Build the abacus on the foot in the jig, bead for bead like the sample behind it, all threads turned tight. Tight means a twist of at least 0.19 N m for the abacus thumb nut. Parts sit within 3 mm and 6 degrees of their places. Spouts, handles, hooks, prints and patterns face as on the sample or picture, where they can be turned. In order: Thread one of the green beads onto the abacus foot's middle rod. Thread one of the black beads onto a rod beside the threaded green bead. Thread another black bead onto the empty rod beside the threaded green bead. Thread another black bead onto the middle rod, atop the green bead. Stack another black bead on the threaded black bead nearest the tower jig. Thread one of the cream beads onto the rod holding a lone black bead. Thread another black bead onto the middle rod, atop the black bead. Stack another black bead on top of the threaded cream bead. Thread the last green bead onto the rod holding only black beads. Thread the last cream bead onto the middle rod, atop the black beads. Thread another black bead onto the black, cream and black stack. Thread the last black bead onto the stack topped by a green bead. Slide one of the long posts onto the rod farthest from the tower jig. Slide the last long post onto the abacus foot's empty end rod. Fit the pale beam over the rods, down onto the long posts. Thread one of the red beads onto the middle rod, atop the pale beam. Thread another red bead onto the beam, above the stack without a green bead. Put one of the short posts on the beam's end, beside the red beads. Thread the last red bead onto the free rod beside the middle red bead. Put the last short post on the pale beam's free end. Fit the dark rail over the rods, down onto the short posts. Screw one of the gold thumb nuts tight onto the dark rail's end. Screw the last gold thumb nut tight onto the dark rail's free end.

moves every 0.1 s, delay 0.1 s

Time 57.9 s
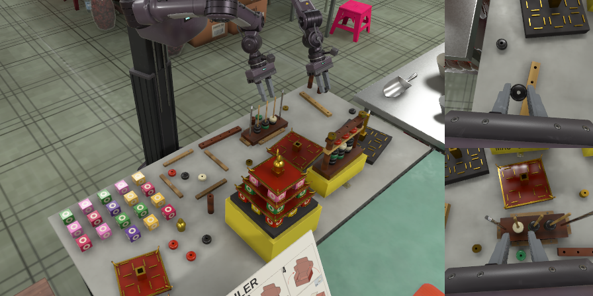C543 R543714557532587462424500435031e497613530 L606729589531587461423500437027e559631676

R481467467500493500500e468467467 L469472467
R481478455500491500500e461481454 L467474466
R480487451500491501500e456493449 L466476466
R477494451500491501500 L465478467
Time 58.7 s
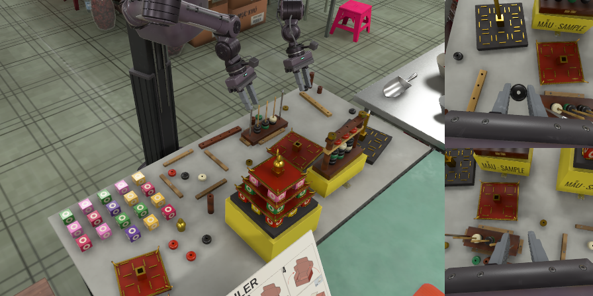C543 R525703522541587472443500418031e459601496 L577708561531587461423500437027e561621659

R467516461500492500500e422539476 L459488471
R466518466500491500500e421543488 L458491474
R465519470499491499500e419546500 L458495478
R463521472499491500500e422543513 L459500483
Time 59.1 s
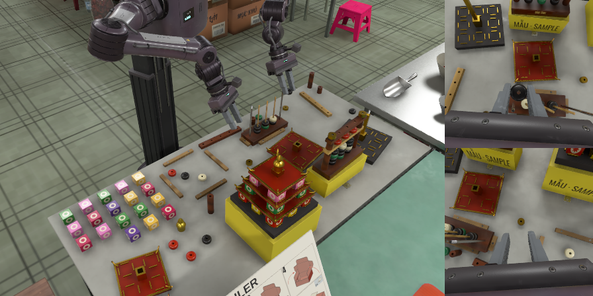C543 R512709507544587477453500412031e424618485 L562704549531587461423500437027e560619643

R461522472500491500500 L460503489
R459525474500491500500 L468504495
R459526477499490500500e453509526 L478506500
R459527480499490500500 L489504502500500500500
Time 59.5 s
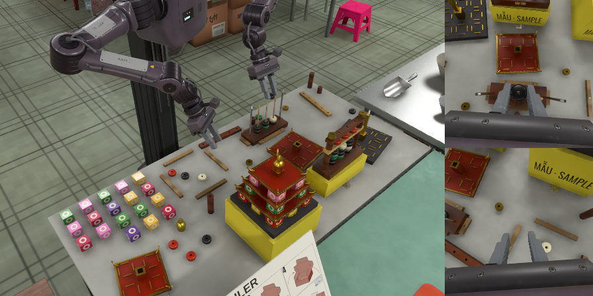C543 R493721493547587484467501406031e393633494 L544705543532587461423500437027e557619631

R459528482499490500500
R461527486500492500500 L500500502
R463526488500494500500e490492508
R471521491e496493504
